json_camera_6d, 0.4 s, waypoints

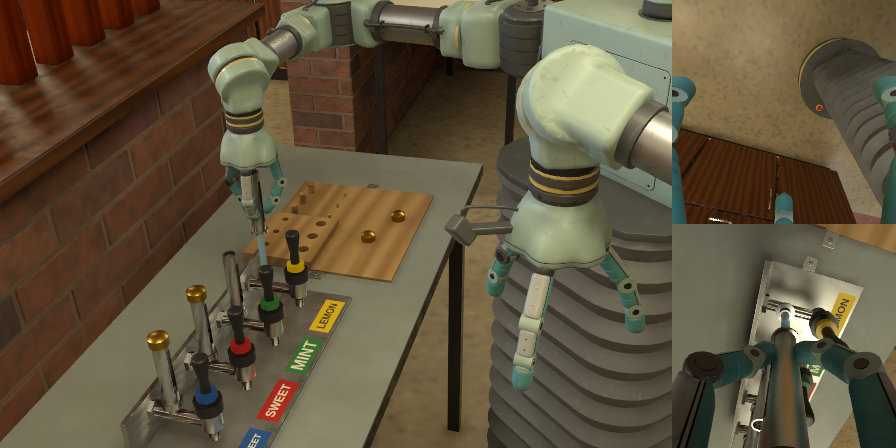R -134 -26 1333, 6 85 52, 82 25 -50, 16, tips 0 -16 146, 14 9 146, -14 8 146. L 210 99 781, 7 86 51, -50 -41 76, 142, tips 0 82 147, 71 -41 147, -71 -41 147. Base. Camera 849, -6 -86 -51
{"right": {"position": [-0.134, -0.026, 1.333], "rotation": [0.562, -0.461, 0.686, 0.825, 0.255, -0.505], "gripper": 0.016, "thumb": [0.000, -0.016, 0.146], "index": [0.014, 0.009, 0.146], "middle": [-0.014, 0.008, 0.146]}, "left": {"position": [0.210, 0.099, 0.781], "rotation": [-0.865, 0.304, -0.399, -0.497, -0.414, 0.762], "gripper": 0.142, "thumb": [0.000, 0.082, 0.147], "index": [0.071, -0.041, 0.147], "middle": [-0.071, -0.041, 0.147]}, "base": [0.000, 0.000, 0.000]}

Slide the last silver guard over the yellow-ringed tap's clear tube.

{"right": {"position": [-0.130, 0.028, 1.365], "rotation": [0.563, -0.460, 0.687, 0.825, 0.255, -0.505], "gripper": 0.001, "thumb": [0.000, 0.000, 0.139], "index": [-0.005, -0.004, 0.133], "middle": [0.004, -0.003, 0.134]}, "left": {"position": [0.210, 0.099, 0.781], "rotation": [-0.865, 0.304, -0.400, -0.498, -0.415, 0.762], "gripper": 0.142, "thumb": [0.000, 0.082, 0.147], "index": [0.071, -0.041, 0.147], "middle": [-0.071, -0.041, 0.147]}, "base": [0.000, 0.000, 0.000]}
